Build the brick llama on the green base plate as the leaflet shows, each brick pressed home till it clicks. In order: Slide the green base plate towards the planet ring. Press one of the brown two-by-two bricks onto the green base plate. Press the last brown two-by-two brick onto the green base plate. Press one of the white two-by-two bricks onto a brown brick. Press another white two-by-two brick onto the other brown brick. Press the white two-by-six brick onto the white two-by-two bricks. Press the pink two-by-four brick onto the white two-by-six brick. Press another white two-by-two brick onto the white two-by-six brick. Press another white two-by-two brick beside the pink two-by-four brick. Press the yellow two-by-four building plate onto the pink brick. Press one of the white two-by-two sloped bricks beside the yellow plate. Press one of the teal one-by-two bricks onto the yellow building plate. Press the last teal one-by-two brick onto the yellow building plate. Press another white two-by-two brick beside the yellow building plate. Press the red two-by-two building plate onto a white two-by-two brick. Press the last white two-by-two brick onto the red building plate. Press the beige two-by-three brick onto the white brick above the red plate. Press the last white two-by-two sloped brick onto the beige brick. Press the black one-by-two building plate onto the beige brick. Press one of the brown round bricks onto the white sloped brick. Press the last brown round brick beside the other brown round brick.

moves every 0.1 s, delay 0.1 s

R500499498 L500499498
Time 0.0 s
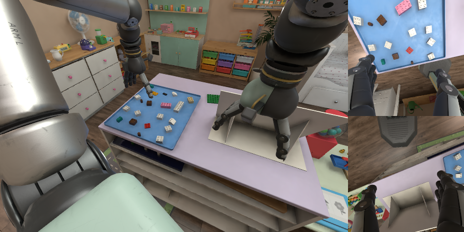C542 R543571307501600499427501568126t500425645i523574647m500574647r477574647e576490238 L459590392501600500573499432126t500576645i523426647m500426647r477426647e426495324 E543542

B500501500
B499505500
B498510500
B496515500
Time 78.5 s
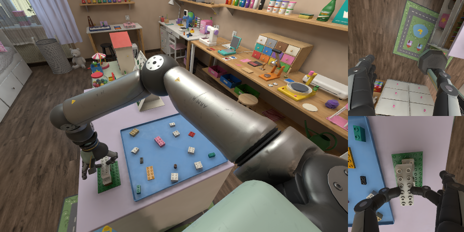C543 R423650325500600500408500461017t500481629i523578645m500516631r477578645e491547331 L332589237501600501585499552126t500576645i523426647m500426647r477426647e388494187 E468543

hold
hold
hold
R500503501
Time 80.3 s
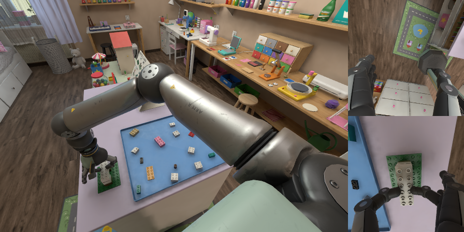C543 R422655324500600500408500461017t500481629i523578645m500516631r477578645e489551330 L332589237501600501585499552126t500576645i523426647m500426647r477426647e388494186 E468543

R502508499
R502511499
R503513499
R503514499
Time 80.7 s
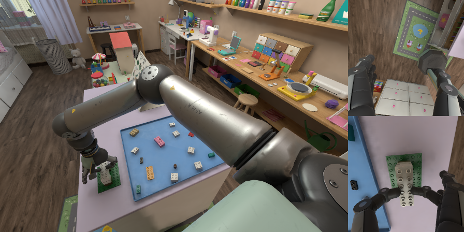C543 R421657325500600500408500461017t500481627i523578645m500516629r477578645e488552331 L331589237501600501585499552126t500576645i523426647m500426647r477426647e387494187 E468543

R503513499
hold
hold
R502505499t500505500m500491499
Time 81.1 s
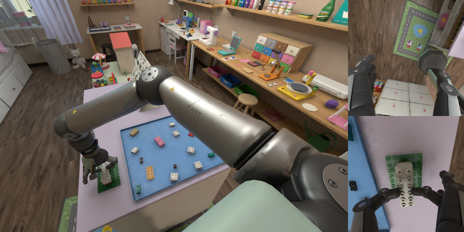C543 R421657325499600500408500461018t500481626i523578645m500517628r477578645e488552331 L331589237501600501585499552126t500576645i523426647m500426647r477426647e387495188 E468543

R501498499t500502500m500497500
R501497499t500500499m500500499
R502496499t500500499m500501499
R502492499
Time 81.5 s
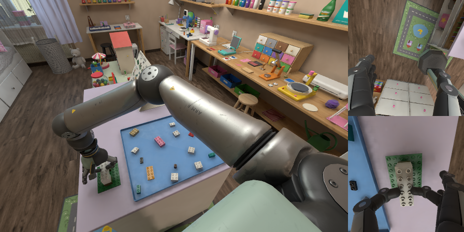C543 R422656324500600500408500461018t500480627i523578645m500516629r477578645e489552330 L331589237501600500585499552126t500576645i523426647m500426647r477426647e388494187 E468543

R502488499
R503483500500499500500i500508496m500501501r500508496
R505480503t500499501i500514492m500502501r500514493
R516479512500498500500t500498502i500516491m500502502r500514492e514483509
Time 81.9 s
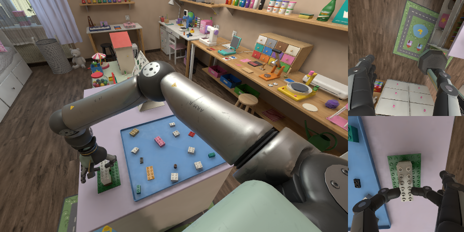C543 R422651324500600500408500460018t500481627i523581644m500517629r477581643e490547331 L332589237501600501585499552126t500576645i523426647m500426647r477426647e388494186 E468543

R529480523500496500500i500515490r500513491e526481517
R539489531500495500500i500512491m500501501r500512491e535487522
R545500535500495500500i500505495e537495522
R547508537500494500500i500504497m500501500r500506495e537499520
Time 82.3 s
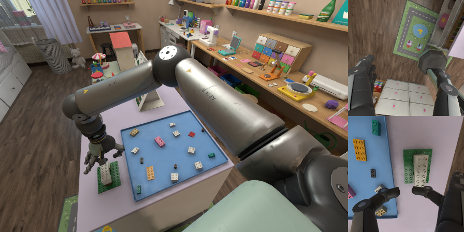C543 R433645333500600500410500455022t500479628i523597634m500519630r477596634e501542338 L332590237501600501585499552126t500576645i523426647m500426647r477426647e388494186 E468543

R545512536500493500500i500504496e536501517
R545515536500493500500i500503498e535504515
R545516536500494500500i500504496r500501499e534505513
R546516536500494500500
